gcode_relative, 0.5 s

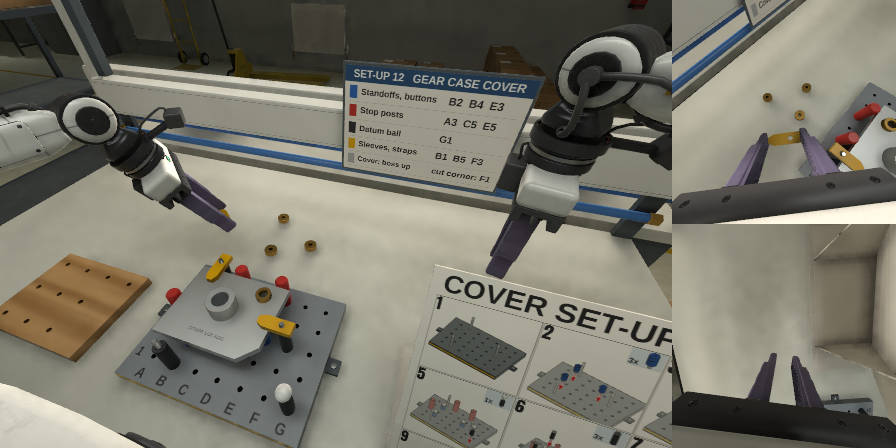R 502 -89 169, 0 0 -100, -99 16 0, 27. L 483 410 115, 40 -27 -88, -59 -80 -2, 57. Base. Camera 148 31 499, 69 27 -67, 37 -93 0

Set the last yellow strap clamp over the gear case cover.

T2 G91 G1 X-140.3 Y-39.0 Z31.1 A0.1 B0.1 C-29.6 S47.1
